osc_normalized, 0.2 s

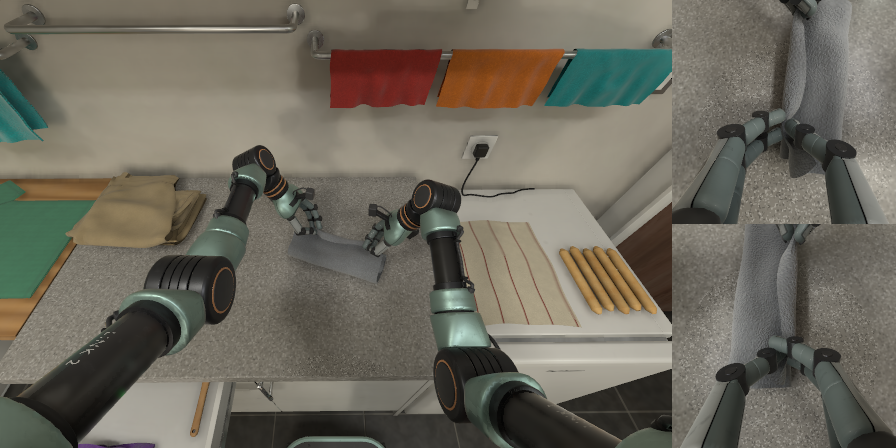R 579 -87 208, 16 46 -87, 97 -24 5, 0, tips 0 -5 145, 12 -8 142, -12 7 147. L 637 60 209, -5 -51 -86, -96 26 -9, 0, tips 0 9 146, 12 -7 148, -12 -7 146. Base. Head 0 50. Camera 132 0 837, 64 0 -77, 0 -100 0

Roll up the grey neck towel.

[0.004, -0.004, -0.006, 0.000, -0.013, 0.000, 1.00, 0.000, -0.034, 0.025, 0.000, 0.031, 0.019, 0.000, 0.034, 0.015, 0.005, -0.003, -0.004, 0.000, 0.000, 0.000, 1.00, 0.000, 0.034, 0.027, 0.000, -0.034, 0.018, 0.000, -0.034, 0.016, 0.000, 0.000, 0.000, 0.000, 0.000]
